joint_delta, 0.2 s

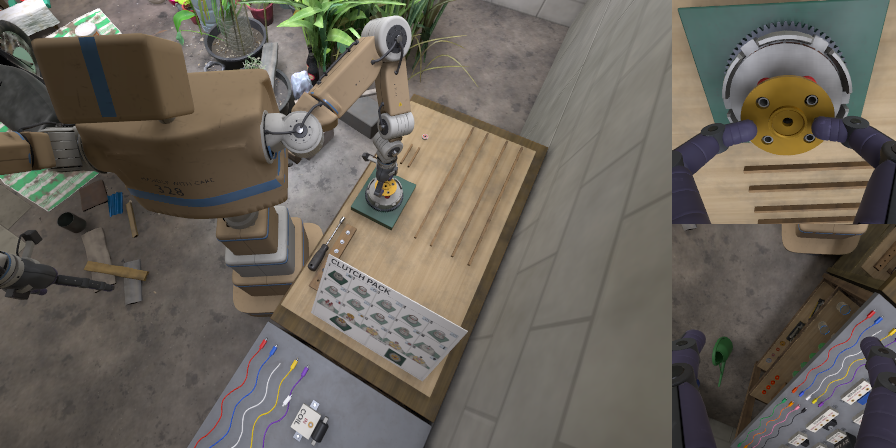R joints 143 26 -112 104 -84 46 71, 340 -227 1274, 0 0 -100, 0 100 0, 126, tips 0 -74 146, 0 74 147. L joints 63 140 -126 132 -32 -17 33, -44 519 953, 3 7 -100, -84 55 1, 40, tips 0 29 130, 0 -28 130. Torso joints 628. Base. Camera 511 361 1961, -39 -2 -92, 5 100 -4

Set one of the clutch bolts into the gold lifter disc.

R499501500501501499501500 L441498541521517516511500t500500500i500499500 T501 B500500500
